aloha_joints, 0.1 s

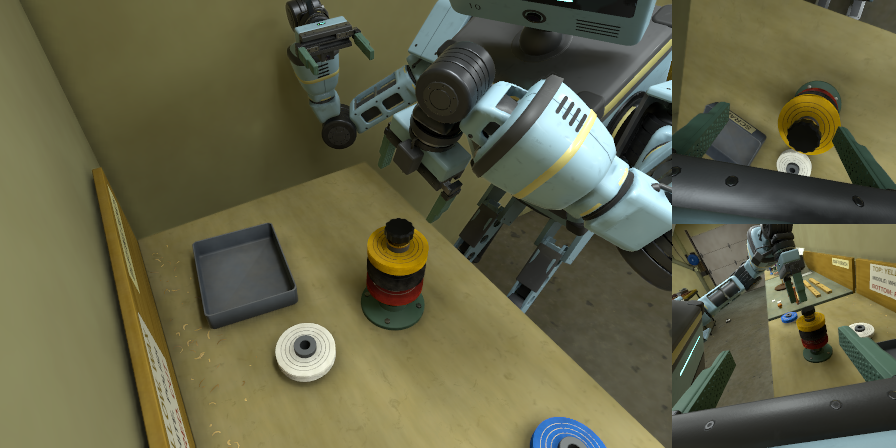R joints 70 29 24 124 -66 98 -5, 387 -249 328, 21 97 -15, 97 -22 -6, 110. L joints 128 27 -69 91 -70 99 -108, 490 68 254, -6 -32 -95, -2 95 -31, 110. Torso joints 386. Camera 884 444 675, -41 -61 -68, -81 58 -3
[2.228, 0.472, -1.197, 1.595, -1.229, 1.727, -1.891, 1.00, 1.215, 0.503, 0.421, 2.162, -1.157, 1.719, -0.082, 1.00, 0.386]

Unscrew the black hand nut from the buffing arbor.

[2.303, 0.440, -1.309, 1.552, -1.230, 1.742, -2.002, 1.00, 1.208, 0.501, 0.423, 2.163, -1.158, 1.720, -0.086, 1.00, 0.387]
